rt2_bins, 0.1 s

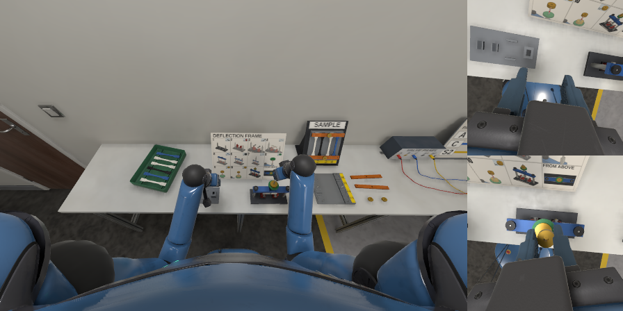R 457 -209 251, 35 7 -93, 25 -97 2, 25. L 425 98 238, 34 -13 -93, -3 -99 13, 50. Base. Head 0 54. Camera 102 1 897, 59 0 -81, 0 -100 0

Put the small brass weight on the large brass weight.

0 127 129 125 128 131 127 255 126 147 127 132 128 129 119 128 128 128 128 128
